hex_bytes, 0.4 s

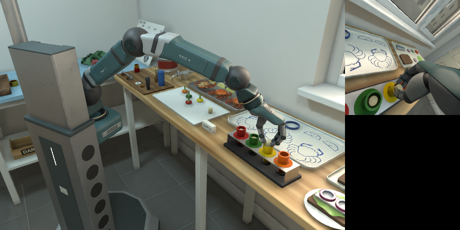R 295 503 756, 0 100 0, 91 0 -42, 14, tips 15 32 124, 24 61 125, 7 61 126. Base. Camera 605, -2 46 89, 100 4 0

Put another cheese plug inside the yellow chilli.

8057FE7C7800800800AA67FE77A80380488F805803892807800800800
